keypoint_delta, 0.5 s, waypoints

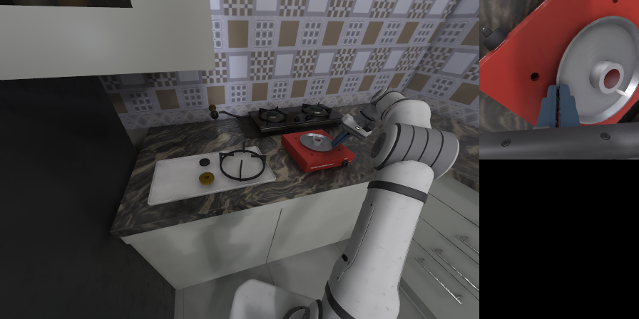R 428 400 600, -39 91 14, -86 -42 30, 2. Camera 479, 0 64 77, 100 0 0

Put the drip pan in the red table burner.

R500500500510505497491496504
